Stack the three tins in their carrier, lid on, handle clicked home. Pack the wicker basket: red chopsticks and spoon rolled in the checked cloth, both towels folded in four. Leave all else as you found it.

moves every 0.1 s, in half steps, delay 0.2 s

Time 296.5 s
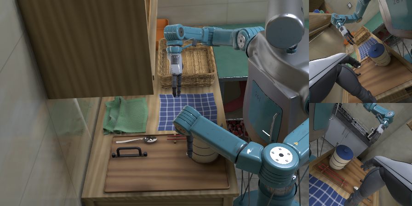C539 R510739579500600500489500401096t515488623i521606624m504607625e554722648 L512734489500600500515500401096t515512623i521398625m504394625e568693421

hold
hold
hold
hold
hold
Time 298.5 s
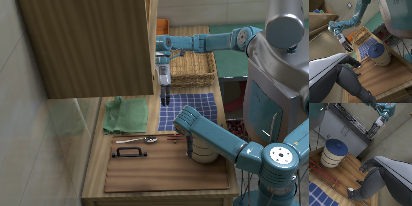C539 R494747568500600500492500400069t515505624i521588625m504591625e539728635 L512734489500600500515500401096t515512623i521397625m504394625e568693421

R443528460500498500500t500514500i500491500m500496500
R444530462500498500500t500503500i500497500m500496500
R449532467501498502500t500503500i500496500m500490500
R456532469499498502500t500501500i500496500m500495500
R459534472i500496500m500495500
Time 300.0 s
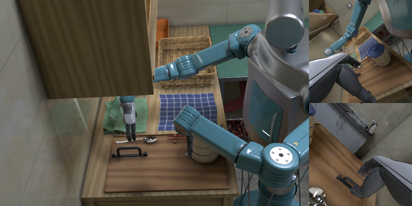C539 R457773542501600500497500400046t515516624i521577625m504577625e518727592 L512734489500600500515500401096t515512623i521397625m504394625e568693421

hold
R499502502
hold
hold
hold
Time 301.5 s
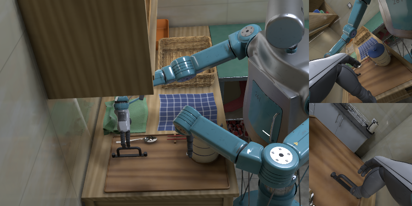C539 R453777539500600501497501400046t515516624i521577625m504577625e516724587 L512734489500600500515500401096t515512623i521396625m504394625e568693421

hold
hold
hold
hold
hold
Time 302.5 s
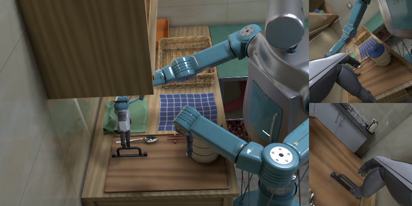C539 R453777539500600501497501400046t515516624i521577625m504577625e516724587 L512734489500600500515500401096t515512623i521396625m504394625e568693421

hold
hold
R499514498t500505500i500495500m500495500
R499528496
R499536496t500503500i500498500m500499500
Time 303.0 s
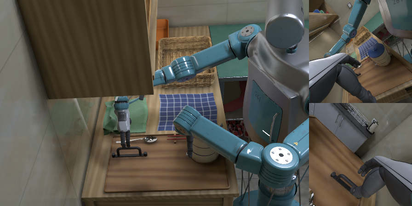C539 R453777539500600501497501400046t515516624i521577625m504577625e516724586 L512734489500600500515500401096t515512623i521396625m504394625e568693421

R499534496t500513497i500492498m500497499
R499526498t500503500i500497500m500499500
R500518500t500511498i500492499m500495499
R500512500t500494501i500504501m500500501
R500512500
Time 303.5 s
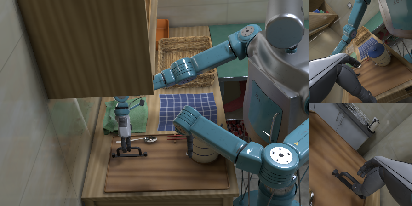C539 R453785539500600500497500400030t515526623i521569625m505572625e516723582 L512734489500600500515500401096t515512623i521396625m504394625e568693421

hold
hold
hold
hold
Rt500505500i500495500m500495500
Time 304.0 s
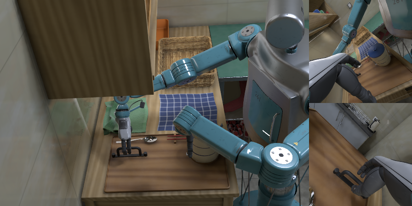C539 R453787539500600501497501400036t515521624i521573625m504572626e516723581 L512734489500600500515500401096t515512623i521396625m504394625e568693421

hold
Ri500495500m500494500
Rt500504500i500495500m500494500
Ri500495500m500494500
Rt500503500i500495500m500494500
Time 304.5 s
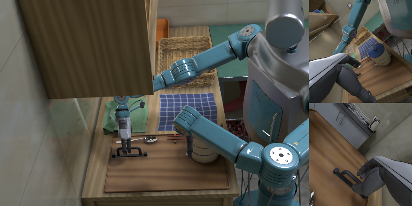C539 R453787539500600501497501400026t516526624i521567625m505566626e516723581 L512734489500600500515500401096t515512623i521396625m504394625e568693421

Rt500503500i500494500m500494500
Rt499504500i500495500m500494500
Ri500494500m500494500
Rt500504500i500494499m500494499
Rt500502500i500494499m500499499
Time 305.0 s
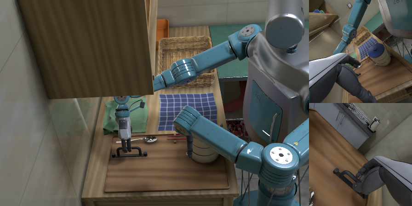C539 R453787539500600501497501400013t515531624i521559626m505557626e516723581 L512734489500600500515500401096t515512623i521396625m504394625e568693421

Rt500499500i500495500
Rt501508498i500497499m500497499
Rt503529488i499484492m500489495
Rt506546474i498473483m501483491
Rt508550467i496468479m501481489
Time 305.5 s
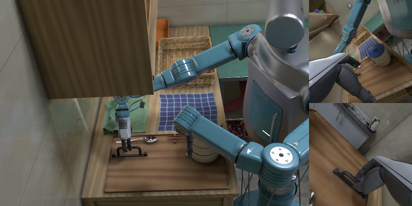C539 R453787539500600501497501400008t515531624i521554625m504554625e516723581 L512734489500600500515500401096t515512623i521396625m504394625e568693421

Rt508549468i495469480
Ri497468479m503480488
hold
hold
hold
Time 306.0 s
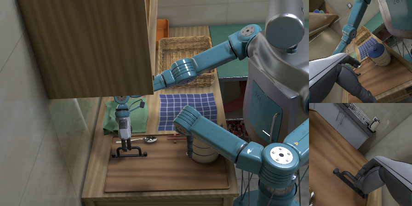C539 R453786539500600501497501400003t515535623i521553624m504554625e516723581 L512734489500600500515500401096t515512623i521396625m504394625e568693421

hold
hold
hold
Rt507541474i498474483m501484490
Rt507533480i498478487m501486492
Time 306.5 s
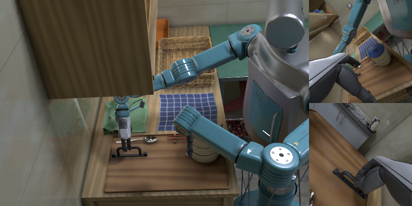C539 R452785538499600500497500400000t515542621i521548623m504551624e516723581 L512734489500600500515500401096t515512623i521396625m504394625e568693421

Rt507527484i498478488
Rt506523488i498481490m501488495
Rt506520490i498483491m501490495
Rt505516493i498485493m501491496
R502508506t505512496i498488495m502492497
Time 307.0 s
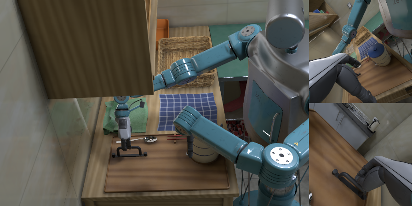C539 R453786538500600500497500400000t513547620i521548624m503549624e516723581 L512734488500600500515500401096t515512623i521396625m504394625e568693421

R502504506t504508498i498491497m502494498
R502500506t504506499i500491497m502496498
R500496508t505508497i502488495
R500496506t504504498i500492496m500497497
Rt503492501i500505499m499507499
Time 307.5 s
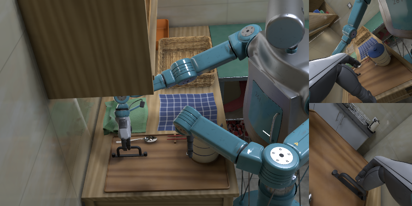C539 R453785538500600500497500400000t513546621i521550625m505550626e516724582 L512734488500600500515500401096t515512623i521396625m504394625e568693421

Rt502480503i501517501m500515501
Rt502477504i501520501m500519501
Rt501479503m500514500
Rt500491501i500507500
hold
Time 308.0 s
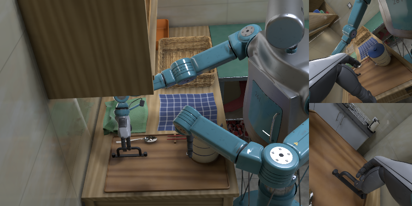C539 R453785539500600501497501400024t515528624i521567626m504567626e516724582 L512734489500600500515500401096t515512623i521396625m504394625e568693421

hold
hold
Rt500501500
hold
hold
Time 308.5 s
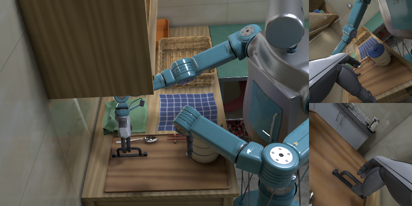C539 R453785539500600501497501400034t515522625i521571626m504571625e516724582 L512734489500600500515500401096t515512623i521396625m504394625e568693421

hold
hold
hold
hold
hold
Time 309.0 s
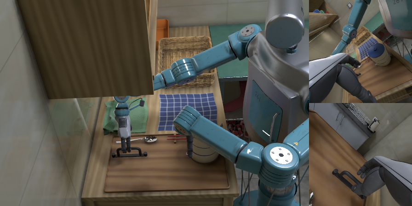C539 R453785539500600501497501400033t515523625i521571626m504571625e516724582 L512734489500600500515500401096t515512623i521396625m504394625e568693421

hold
hold
hold
hold
hold
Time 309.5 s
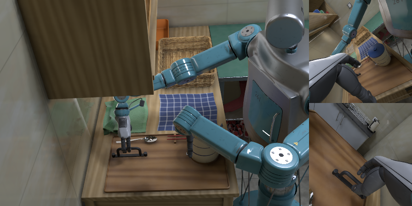C539 R453785539500600501497501400033t515523625i521571626m504571625e516724582 L512734489500600500515500401096t515512623i521396625m504394625e568693421

hold
hold
hold
hold
hold
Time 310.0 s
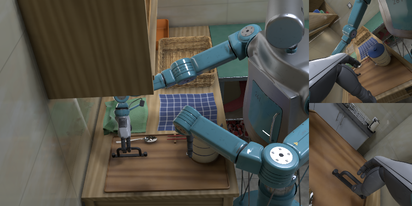C539 R453785539500600501497501400033t515523625i521571626m504571625e516724582 L512734489500600500515500401096t515512623i521396625m504394625e568693421

hold
hold
hold
hold
hold
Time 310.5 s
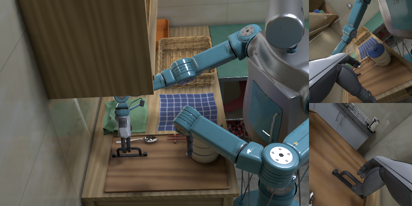C539 R453785539500600501497501400033t515523625i521571626m504571625e516724582 L512734489500600500515500401096t515512623i521396625m504394625e568693421

hold
hold
hold
hold
R500506500
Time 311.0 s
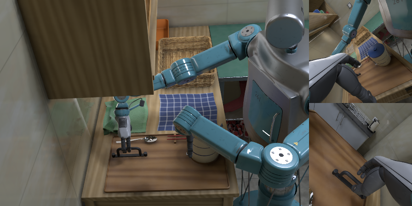C539 R453785539500600501497501400033t515523625i521571626m504571625e516724582 L512734489500600500515500401096t515512623i521396625m504394625e568693421

R500512500
R500514500
R502512499
R502508499
R500504500
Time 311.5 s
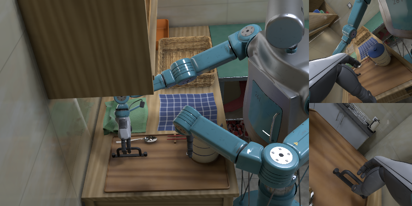C539 R453787539500600501497501400033t515523625i521571626m504571625e516723581 L512734489500600500515500401096t515512623i521396625m504394625e568693421

hold
hold
hold
hold
hold
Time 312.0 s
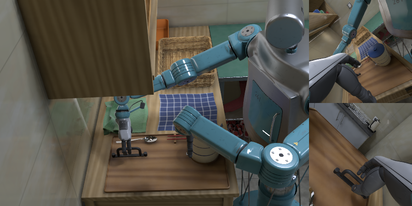C539 R453788539500600501497501400033t515523625i521571626m504571625e516723580 L512734489500600500515500401096t515512623i521396625m504394625e568693421

hold
hold
hold
hold
hold
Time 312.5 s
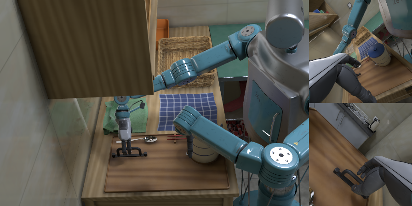C539 R453788539500600501497501400033t515523625i521571626m504571625e516723580 L512734489500600500515500401096t515512623i521396625m504394625e568693421

hold
hold
hold
hold
hold
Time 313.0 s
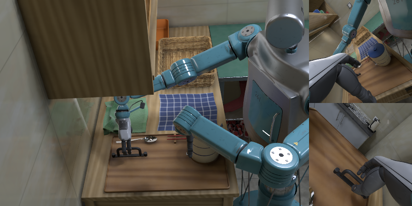C539 R453788539500600501497501400033t515523625i521571626m504571625e516723580 L512734489500600500515500401096t515512623i521396625m504394625e568693421

hold
hold
hold
hold
hold
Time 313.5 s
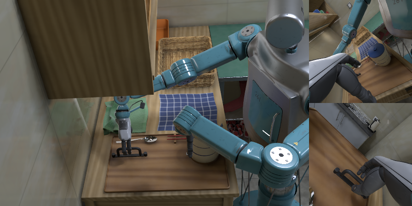C539 R453788539500600501497501400033t515523625i521571626m504571625e516723580 L512734489500600500515500401096t515512623i521396625m504394625e568693421

hold
hold
hold
hold
hold
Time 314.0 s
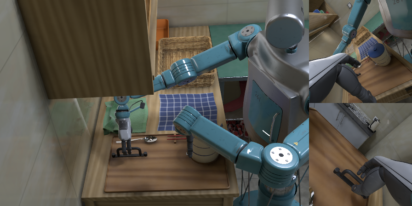C539 R453788539500600501497501400033t515523625i521571626m504571625e516723580 L512734489500600500515500401096t515512623i521396625m504394625e568693421

Rt500504500i500496500m500498501
R499500498t500506500i500494500m500495501
Rt500506500i500494500m500495500
Rt500506500i500494500m500494500
Rt500505500i500494500m500494500
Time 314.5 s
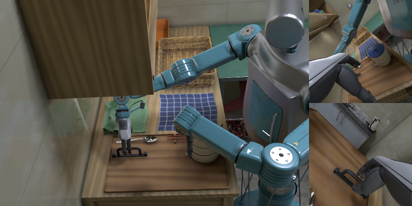C539 R453788538500600501497501400025t515527625i521567626m504568626e516723580 L512734489500600500515500401096t515512623i521396625m504394625e568693421

Rt500505500i500494500m500494500
Rt500505500i500493500m500494500
Rt500505500i500493500m500494500
Rm500494499
Rt500503499m500498499
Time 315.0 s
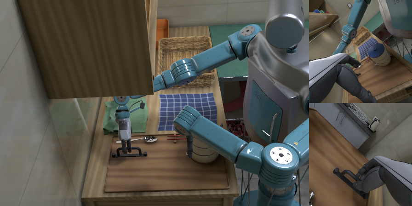C539 R453788538500600501497501400010t515534625i521558626m504559626e516723580 L512734489500600500515500401096t515512623i521396625m504394625e568693421

Rt501510497i500494498m500498499
Rt501516495i499491496m500497498
Rt502519493i499488495m501495497
hold
Rt502518494m500494498
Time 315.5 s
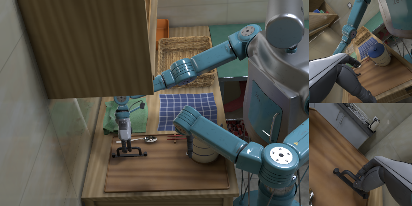C539 R453788539500600501497501400007t515535625i521556626m504557626e516723580 L512734489500600500515500401096t515512623i521396625m504394625e568693421

Ri499487495
hold
hold
hold
hold
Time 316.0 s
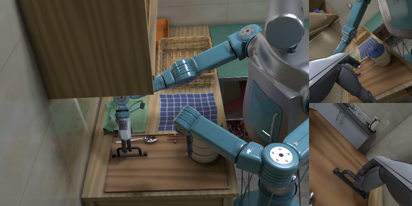C539 R453788538500600501497501400006t515535625i522556626m503557626e516723580 L512734489500600500515500401096t515512623i521396625m504394625e568693421

hold
hold
hold
R500492500
R500486500
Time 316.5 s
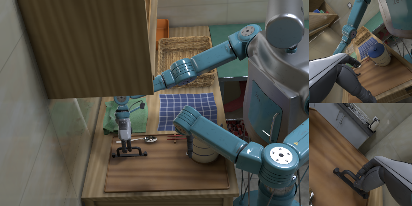C539 R453788538500600501497501400006t515535625i522556626m503557626e516723580 L512734489500600500515500401096t515512623i521396625m504394625e568693421

R500482500
R502478499
R514460498
R527442499
R535432500
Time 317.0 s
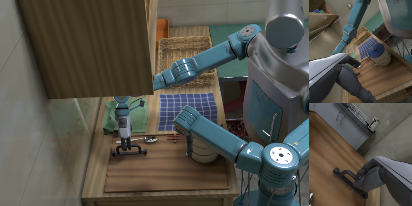C539 R453783538500600501497501400006t515535625i522556626m503557626e517726585 L512734489500600500515500401096t515512623i521396625m504394625e568693421

R535430500
R535428499
R535430499
R541438499
R549446497
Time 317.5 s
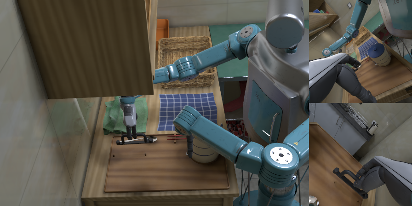C539 R462765538499600501497501400006t515535625i522556626m503557626e520729597 L512734489500600500515500401096t515512623i521396625m504394625e568693421

R553450498e507500533
R553452498
R553452498
R551450498
R551450498
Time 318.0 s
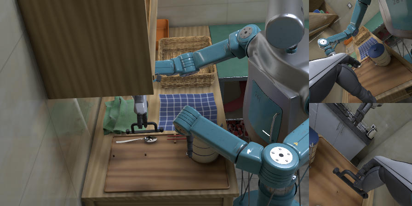C539 R475751538499600501497501400006t515535625i522556626m503557626e522730605 L512734489500600500515500401096t515512623i521396625m504394625e568693421

R553452498
R560468498
R566484498
R570492497
R570492497
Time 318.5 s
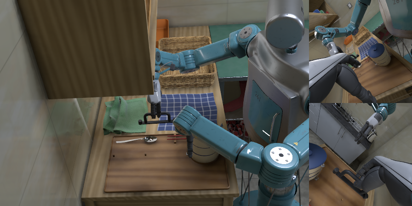C539 R490740537499600501497501400006t515535625i522556626m503557626e524730610 L512734489500600500515500401096t515512623i521396625m504394625e568693421

R570494497
R570494497
R570494497
R570494497
R570494497
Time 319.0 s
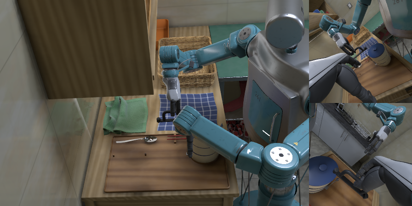C539 R509738536499600500497500400006t515535625i522556626m503557626e527733614 L512734489500600500515500401096t515512623i521396625m504394625e568693421

R568494498
R554498499
R539504499
R531506500
R531506498
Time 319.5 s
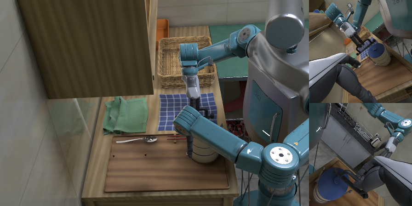C539 R525737536500600501497501400006t515535625i522556626m503557626e528734615 L512734489500600500515500401096t515512623i521396625m504394625e568693421

R531506498
R529508498
R518512499
R506518500
hold
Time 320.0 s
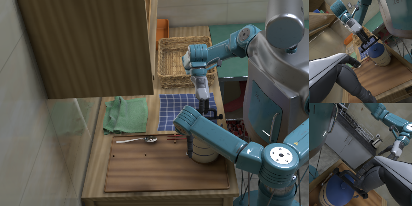C539 R533739536500600501497501400006t515535625i522556626m503557626e530736615 L512734489500600500515500401096t515512623i521396625m504394625e568693421

Rm501493497
R500500500
hold
hold
hold
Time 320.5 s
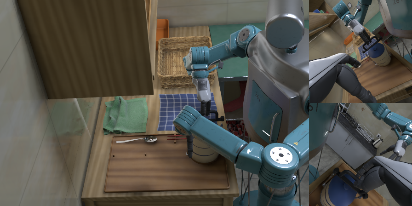C539 R534741536500600501497501400006t515535625i522555626m504556626e531737616 L512734489500600500515500401096t515512623i521396625m504394625e568693421

hold
hold
hold
hold
hold
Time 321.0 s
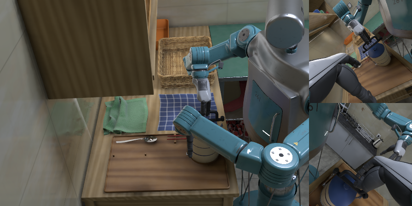C539 R534741536500600501497501400006t515535625i522555626m504556626e531737616 L512734489500600500515500401096t515512623i521396625m504394625e568693421

hold
hold
hold
hold
hold
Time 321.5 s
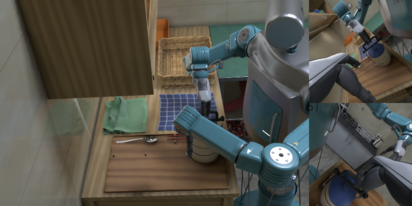C539 R534741536500600501497501400006t515535625i522555626m504556626e531737616 L512734489500600500515500401096t515512623i521396625m504394625e568693421

hold
hold
hold
hold
hold
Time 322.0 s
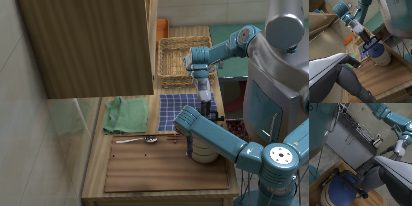C539 R534741536500600501497501400006t515535625i522555626m504556626e531737616 L512734489500600500515500401096t515512623i521396625m504394625e568693421

hold
hold
hold
hold
hold
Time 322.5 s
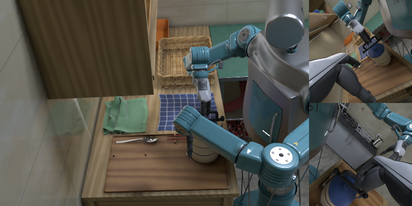C539 R534741536500600501497501400006t515535625i522555626m504556626e531737616 L512734489500600500515500401096t515512623i521396625m504394625e568693421

hold
hold
hold
hold
hold
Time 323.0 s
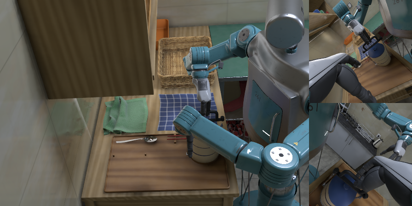C539 R534741536500600501497501400006t515535625i522555626m504556626e531737616 L512734489500600500515500401096t515512623i521396625m504394625e568693421

hold
hold
hold
Rt503518494
hold
